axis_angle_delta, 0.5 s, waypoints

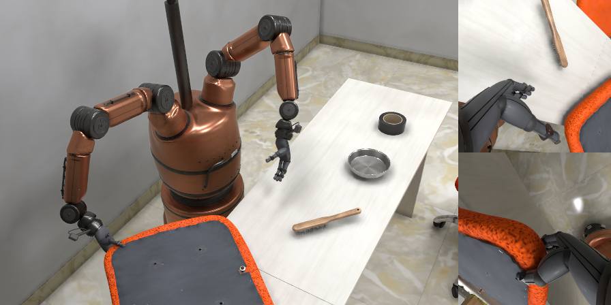R 346 -582 50, 93 36 -1, -1 0 -100, 55, tips 13 8 104, 18 76 105, 3 75 105, -10 73 102. L 507 -38 150, 12 -95 -29, -25 -31 92, 81, tips 12 11 103, 18 -89 104, 3 -90 105, -10 -90 102. Camera 1381 -956 1241, -60 50 -62, 68 73 -7

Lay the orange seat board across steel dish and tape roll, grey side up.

right position: 0.4 -0.1 2.7; rotation: 0.49 0.87 0.04 1.8; gripper: 4.1; thumb: 0.3 3.9 -1.2; index: 0.0 -2.5 -0.3; middle: 0.0 -1.5 -0.2; ring: 0.0 -0.6 0.0
left position: -1.1 -16.1 -5.8; rotation: -0.66 0.75 0.04 24.0; thumb: 0.0 0.0 0.0; index: 0.0 0.0 0.0; middle: 0.0 0.0 0.1; ring: 0.0 0.1 0.0
